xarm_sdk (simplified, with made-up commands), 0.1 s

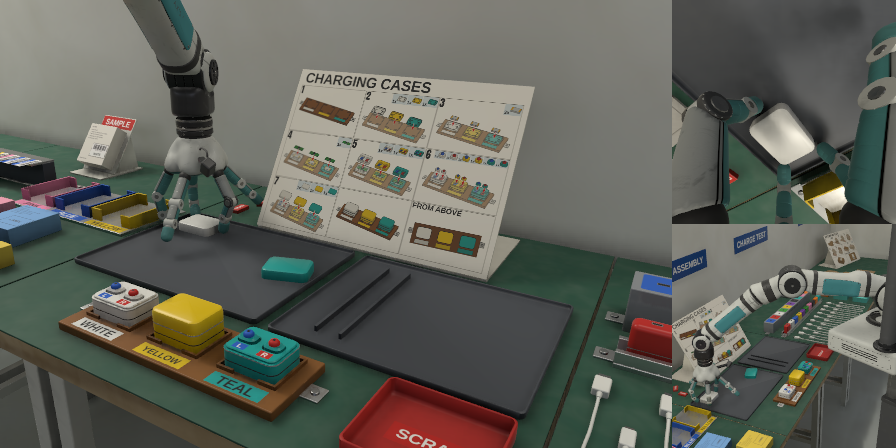R 534 504 21, 0 0 -100, -37 93 0, 84, tips 0 -50 147, 113 -37 129, 29 40 147, -29 40 147, -113 -37 129. Base. Camera 136 -395 370, 57 74 -35, 79 -61 2
arm.set_servo_cartesian([534.2, 503.9, 21.3, -179.9, -0.2, -158.5])
arm.set_gripper_position(449)
arm.move_thumb(0.0, -49.9, 146.9)
arm.move_index(112.9, -36.6, 129.0)
arm.move_middle(29.0, 40.3, 146.5)
arm.move_ring(-29.2, 40.3, 146.9)
arm.move_little(-112.6, -36.8, 129.4)
base.move(0.0, 0.0, 0.0)

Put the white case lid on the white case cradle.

arm.set_servo_cartesian([534.2, 504.0, 21.5, -179.9, -0.2, -158.5])
arm.set_gripper_position(395)
arm.move_thumb(0.0, -43.9, 146.9)
arm.move_index(112.9, -36.7, 129.0)
arm.move_middle(26.0, 36.3, 146.5)
arm.move_ring(-26.2, 36.3, 146.9)
arm.move_little(-112.5, -36.8, 129.5)
base.move(0.1, 0.1, 0.0)
